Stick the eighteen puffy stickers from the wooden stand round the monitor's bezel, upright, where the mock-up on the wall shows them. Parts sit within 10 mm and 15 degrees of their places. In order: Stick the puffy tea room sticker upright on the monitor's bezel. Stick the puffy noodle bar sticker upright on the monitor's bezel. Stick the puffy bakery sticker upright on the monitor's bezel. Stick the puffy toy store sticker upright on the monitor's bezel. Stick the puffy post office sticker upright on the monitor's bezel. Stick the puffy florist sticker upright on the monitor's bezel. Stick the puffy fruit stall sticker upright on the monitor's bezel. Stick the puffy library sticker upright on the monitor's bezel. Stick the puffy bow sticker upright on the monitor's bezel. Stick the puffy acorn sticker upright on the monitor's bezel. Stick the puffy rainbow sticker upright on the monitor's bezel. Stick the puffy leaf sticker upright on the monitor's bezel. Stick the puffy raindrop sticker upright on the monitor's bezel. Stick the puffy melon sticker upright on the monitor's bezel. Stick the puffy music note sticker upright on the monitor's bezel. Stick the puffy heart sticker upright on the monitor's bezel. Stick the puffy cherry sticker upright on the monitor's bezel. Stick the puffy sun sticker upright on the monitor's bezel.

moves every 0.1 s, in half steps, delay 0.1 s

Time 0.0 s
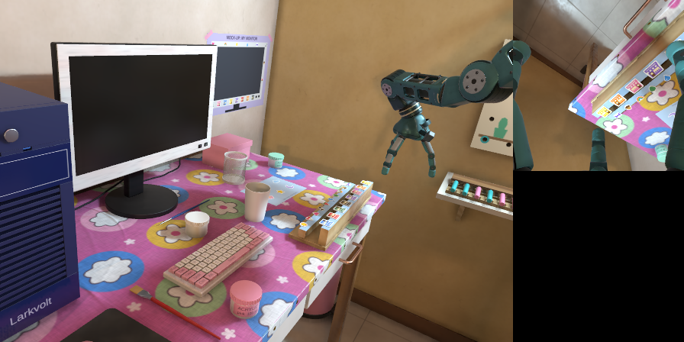C522 R617589518500600500407500537148t500416653i573542653m427542653e630518466

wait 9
R504500501
R529498505498496502500t500506500i495497500m505497500
R561498513498490502500t500512500i490494500m510494500
R590496519495484503500t500511500i490494500m510494500
R614492519495480503500t500509500i491495500m509495500
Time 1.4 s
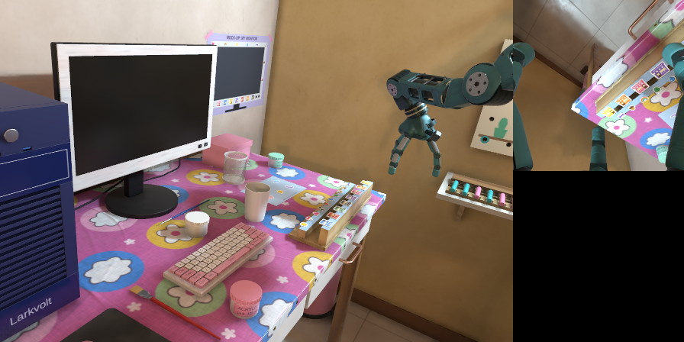C522 R626589520499600498405500532134t500425653i565538653m435538653e636521466

R627488519497478504500t500506500i491495500m509495500
R632486514498476502500t500505500i491495500m509495500
R632484512498476502500t500505500i491495500m509495500
R630482510500476502500t500507500i491495500m509495500
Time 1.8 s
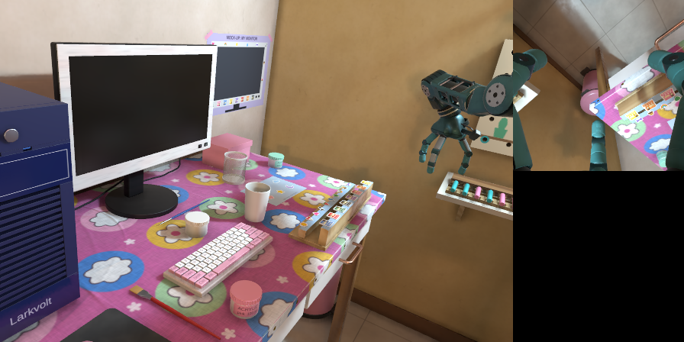C522 R654586523496600495401497516111t500433653i554531653m446531653e650525464

R629480506502476500500t500508500i490494500m510494500
R630478502502474498500t500508500i490494500m510494500
R630476500502474498500t500508499i490494498m510494498
R628474499502474498500t500508500i490494493m510494493
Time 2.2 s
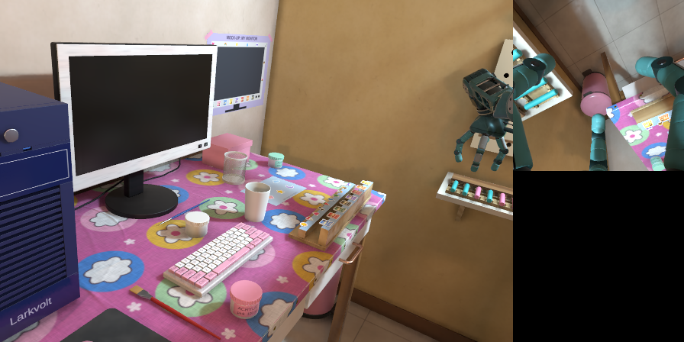C522 R682582525496600495400496497087t500443653i543525653m457525653e662527461

R625474497504476499500t500508500i490494488m510494488
R617474493505476497500t500510499i489494486m511494486
R603476493505478497500t500512493i491495491m509495491
R585480493505482497500t500512488i497498495m503498495
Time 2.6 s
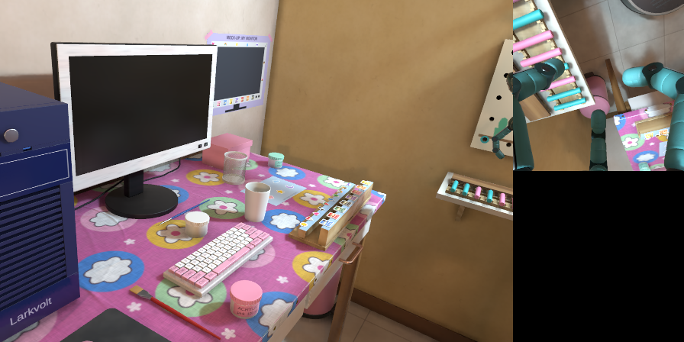C522 R709576524498600497402497478057t500454652i528516639m472516639e673526459

R566484494505486497500t500512486i498499498m502499498
R548488495505490497500t500510492i499499499m501499499
R525494497t500507500i492495496m508495496
Rt500494505i499499500m501499500
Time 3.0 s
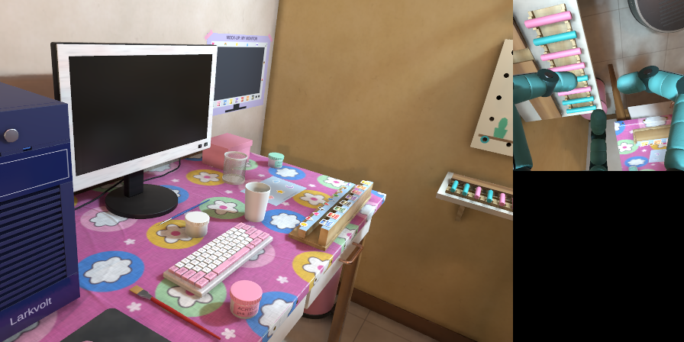C522 R722573523499600500405499469042t500470638i525515636m475515636e677526458

R500500500t500498500
Rt500501495
Rt500505495
Rt500506496i492495496m508495496 B505500501
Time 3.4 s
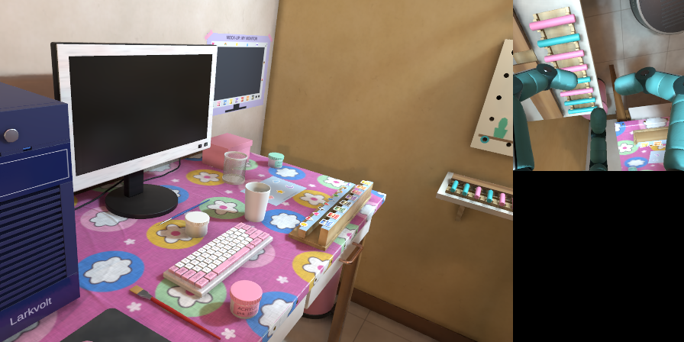C522 R723573523500600500405500469041t500469638i524514636m476514636e677526458

Rt500502499i500500501m500500501 B514500504
Ri502501501m498501501 B525500508
Rt500499501 B535500511
B544501513
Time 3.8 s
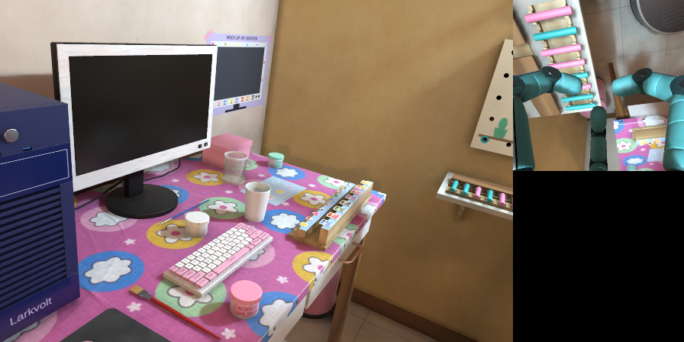C522 R715573526499600501405499468037t500472636i523513636m477513636e667526462

B552501515
B558501516
B562501517
B565501519
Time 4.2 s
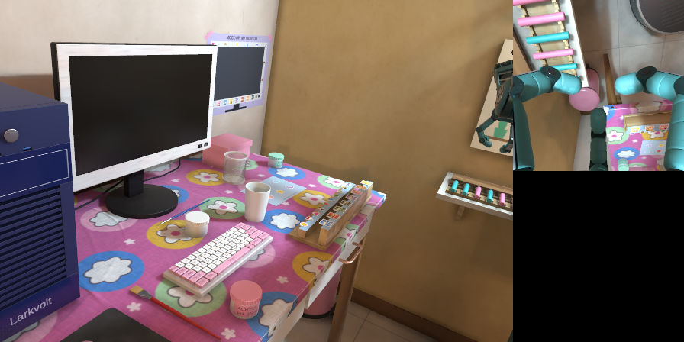C522 R686573536500600500407500463040t500472637i524514636m476514636e641526470

B567501519
B568501519
B566501519
B563501519
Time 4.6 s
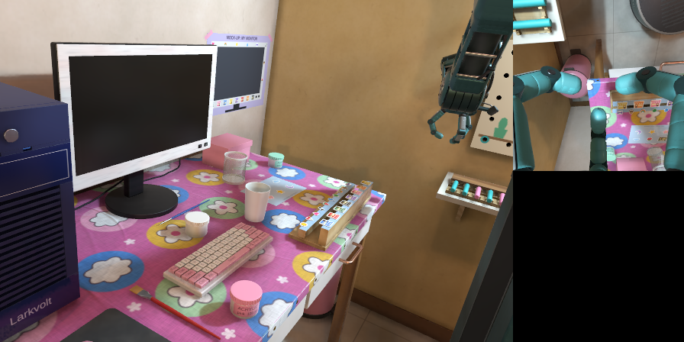C522 R651573546500600500409500458040t500472637i524514636m476514636e610526478

B558501517
B552501515
B545501512
B536501510
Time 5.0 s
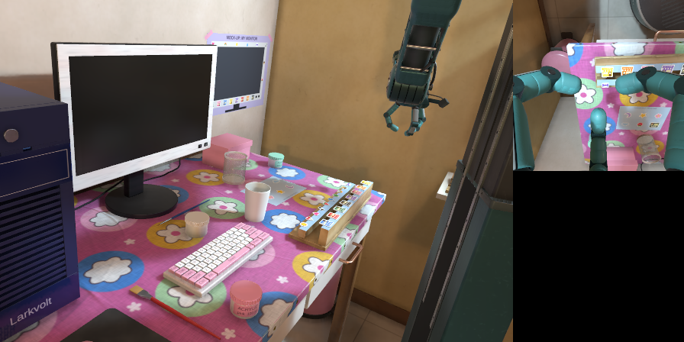C522 R621573554500600500412500453040t500472637i524514636m476514636e585526483

B527500507
B517500503
hold
hold
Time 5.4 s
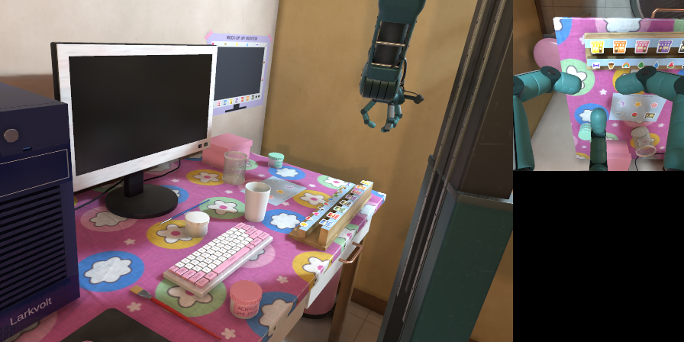C522 R608573556500600500412500452040t500472637i524514636m476514636e576526485

hold
hold
hold
hold
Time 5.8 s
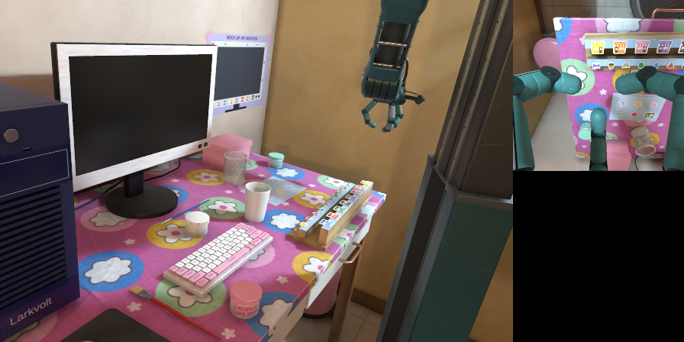C522 R610573556499600500412500452040t500472637i524514636m476514636e577526484

hold
hold
hold
hold
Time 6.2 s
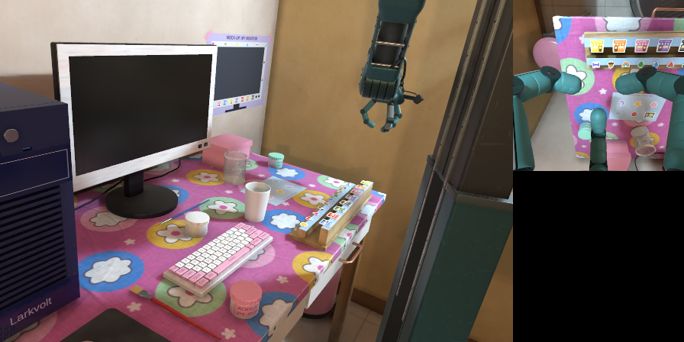C522 R609573556500600500412500452040t500472637i524514636m476514636e577526484

R500506500e500506500
R498518500e500518500
R498532500e500532500
R500542500e500540500
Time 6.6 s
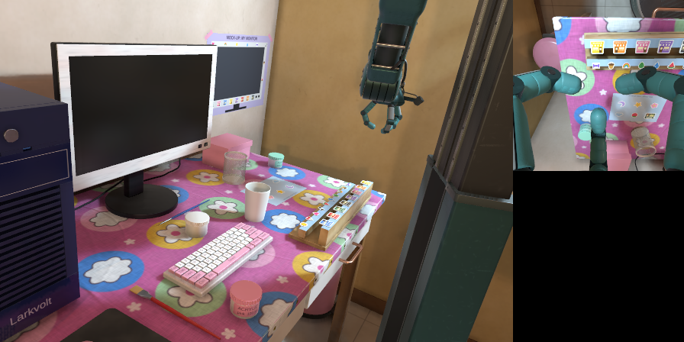C522 R609576556500600500412500452040t500472637i524514636m476514636e577529484

R500550500e500544500
R500552500e500544498
R500546500e500542500
R500540500e500542500
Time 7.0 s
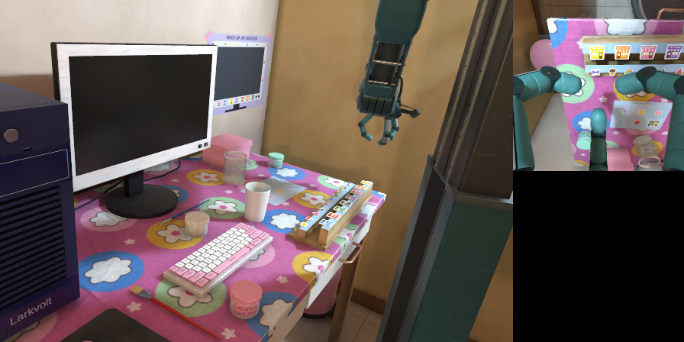C522 R609587556500600500412500452040t500472637i524514636m476514636e577539484

R500540500e500542500
R500540498e500542500
R500540498e500542500
R500542500e500542500
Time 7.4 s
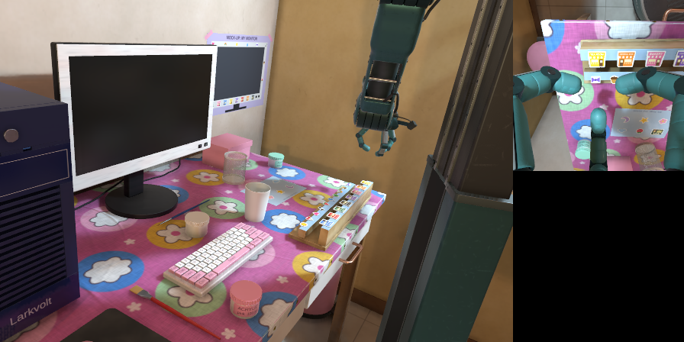C522 R609596556500600500412500452040t500472637i524514636m476514636e577548484

R500540500e500542500
R500540500e500542500
R500540500e500542500
R500540500e500542500
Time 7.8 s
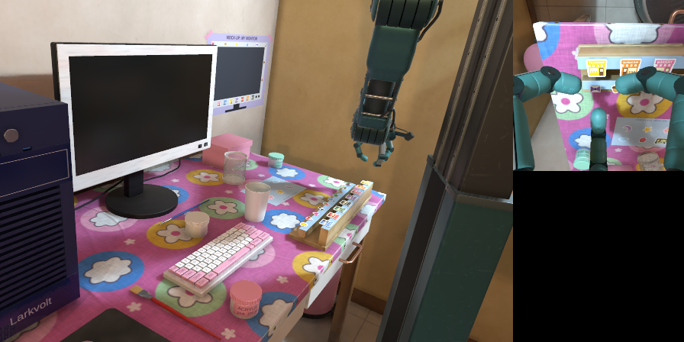C522 R609605556500600500412500452040t500472637i524514636m476514636e577557484

R500534500e500542500
R500522500e500534502
R500510500
hold
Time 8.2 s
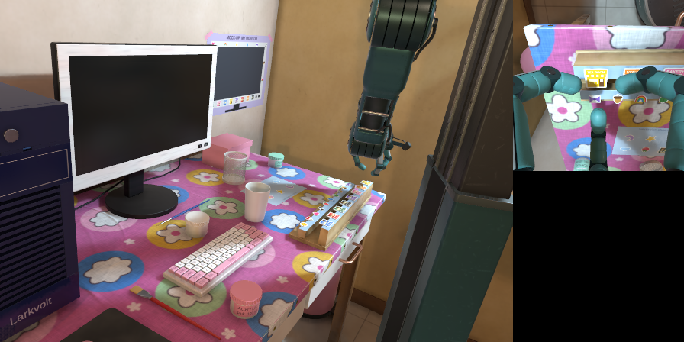C522 R609611556500600500412500452040t500472637i524514636m476514636e577564485

hold
hold
hold
R498518502
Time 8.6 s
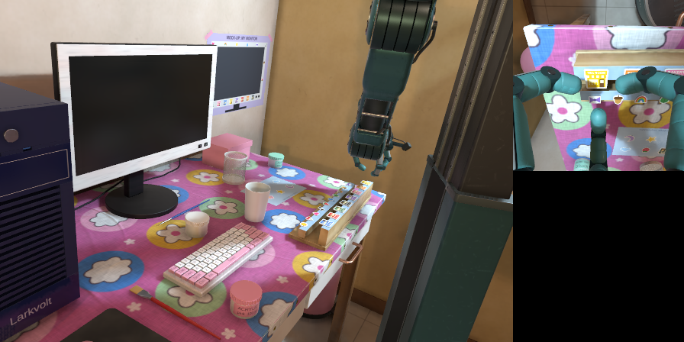C522 R609611556500600500412500452040t500472637i524514636m476514636e577564485

R495536503500498500500
R495538505
R497532506
R500518502
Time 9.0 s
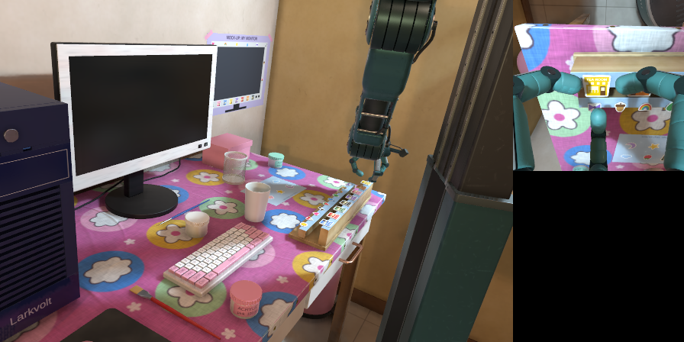C522 R608618557500600500413500451040t500472637i524514636m476514636e576564485

hold
R500500500
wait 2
R498508500
R498516500
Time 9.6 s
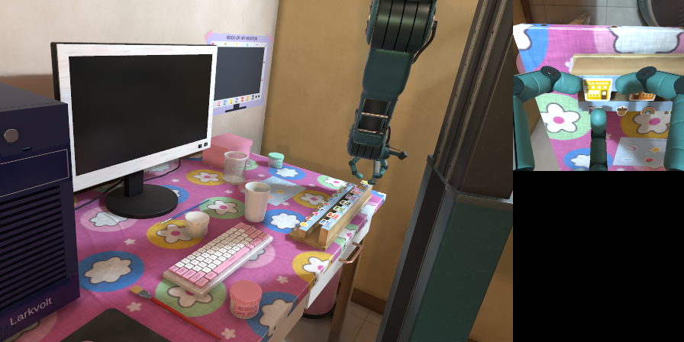C522 R608619557500600500413500451040t500472637i524514636m476514636e576564484

R500516500
R500510500
R500504500
hold
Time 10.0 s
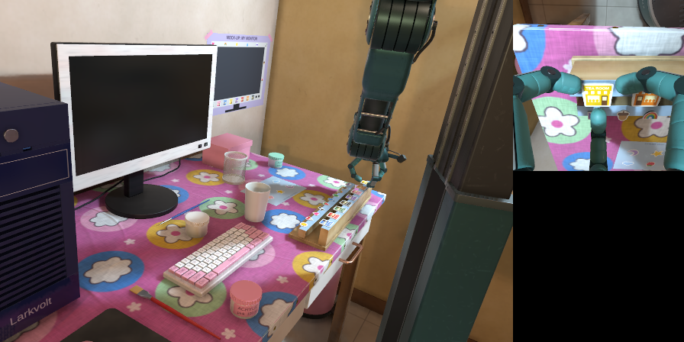C522 R608622557500600500413500451040t500472636i524514636m476514636e576564485

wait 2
R500498500
R500494500
R500496500
R500502500
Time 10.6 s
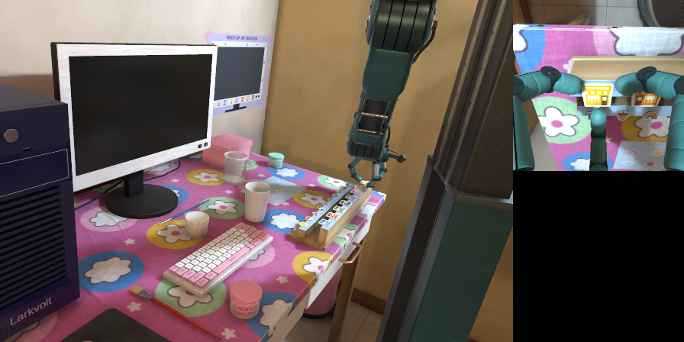C522 R608621557500600500413500451040t500472637i524514636m476514636e576564484

hold
hold
hold
R502496500
hold
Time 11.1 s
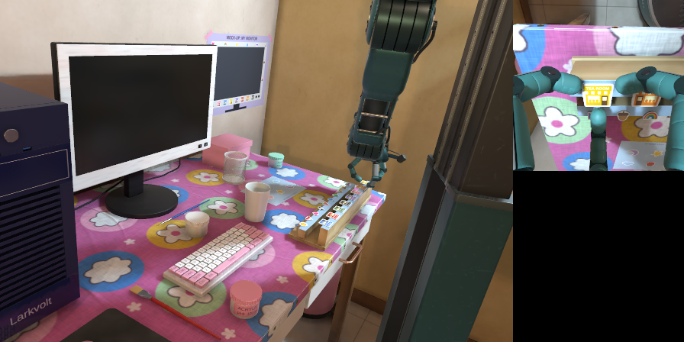C522 R608622557500600500413500451040t500472637i524514636m476514636e576564485

hold
R500502500
hold
hold
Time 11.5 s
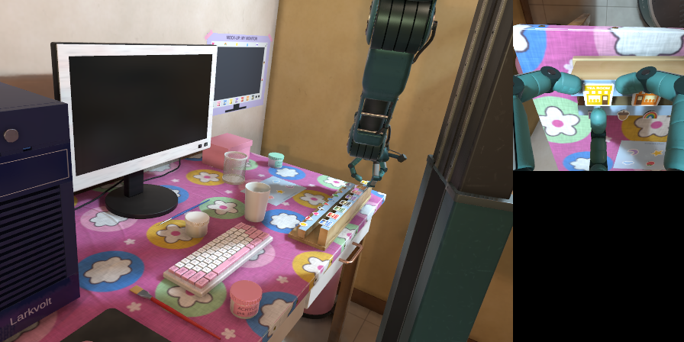C522 R608622557500600500413500451040t500472637i524514636m476514636e576564485

hold
R500498500
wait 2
R498502500
hold
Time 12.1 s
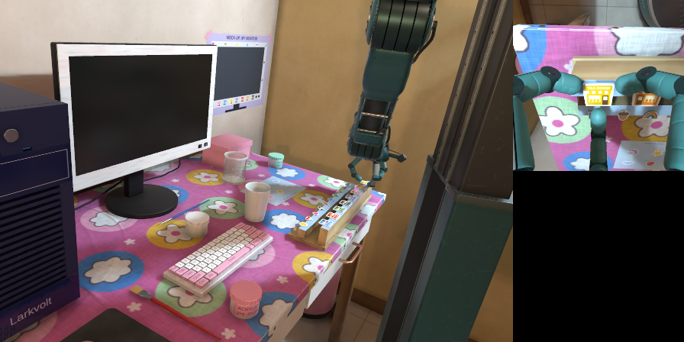C522 R608621557500600500413500451040t500472637i524514636m476514636e576564485

hold
hold
Rt500507500i496498500m504498500
hold
Ri496498500m504498500
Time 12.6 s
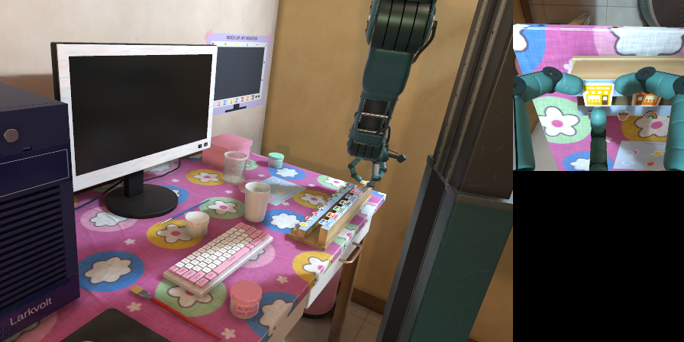C522 R608622557500600500413500451034t500476637i522513636m478513636e576564485

Rt500499499i496498500m504498500
Rt500500498i498499499m502499499
Rt500501498i497498498m503498498
Ri498499498
hold
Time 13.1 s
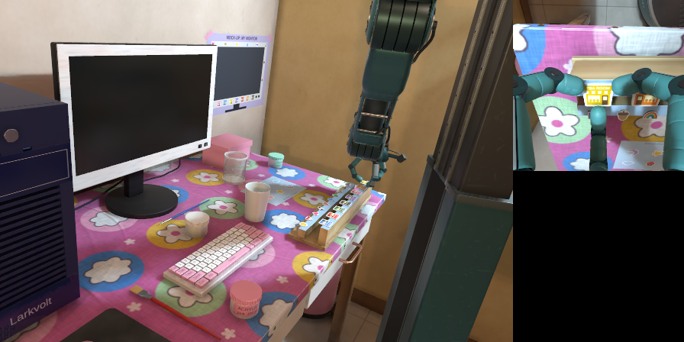C522 R608622557500600500413500451033t500475636i521512637m479512637e576564485

R502500500
hold
hold
R500496500
R498488500
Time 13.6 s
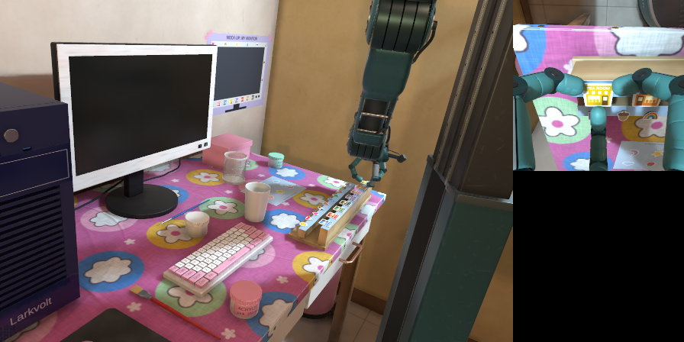C522 R608622557500600500413500451033t500475636i521512636m479512637e576564485

R494470499498504510500
R486452499498510520500
R465436500498516532500
R440434497498520544500
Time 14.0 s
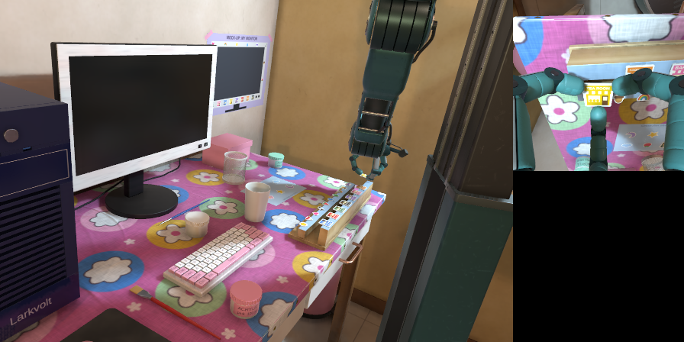C522 R604612557486599500410487457033t500475636i521512636m479512637e578562487

R416444494497520548500
R399456494497520550500
R390466492495520550500
R388470489493518550500
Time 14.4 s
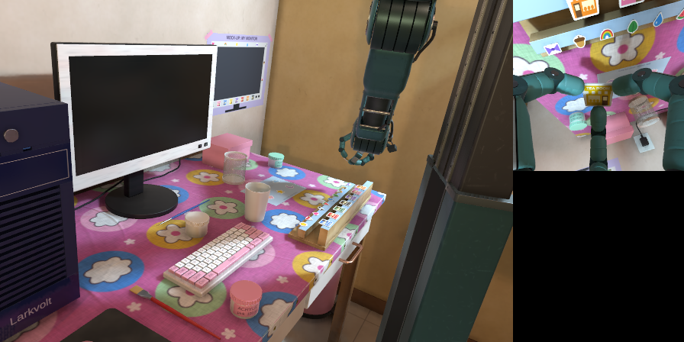C522 R582601556452588503416455471033t500475636i521512636m479512637e578561488

R386474487491518547500
R384476487489518547500
R383478484489516547500
R384480480487516546500
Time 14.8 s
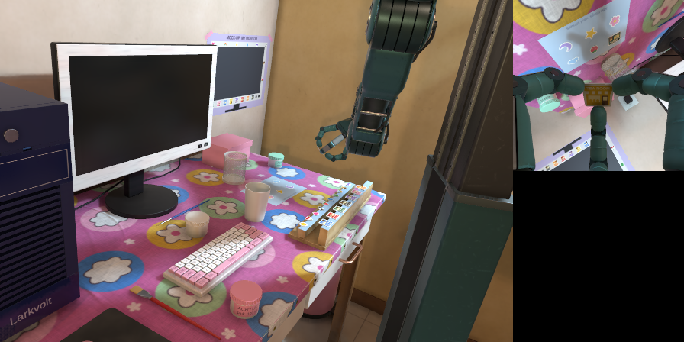C522 R557595553426567506433427485033t500475636i521512636m479512637e574564486

R383482474486516544500
R385482471482516543500
R387482465478516543500
R389484461474516542500i498498499m502498498
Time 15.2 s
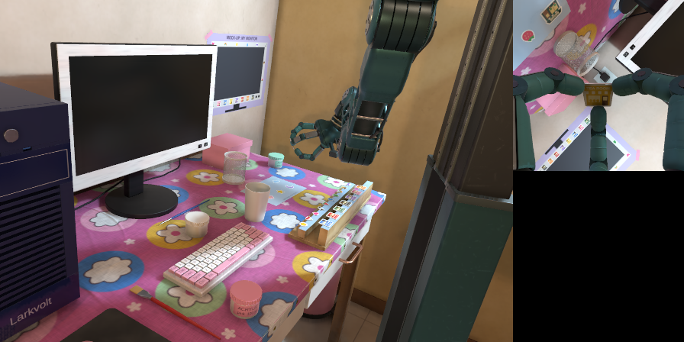C522 R531590547409541509459409503033t500475636i521512636m479512637e569568479

R390486455470516541500i498498499m502498498
R393488450466514539500i498497499m502498498
R395490444465512536500i498497498m502498498
R397492440463512534500i498498498m502498498
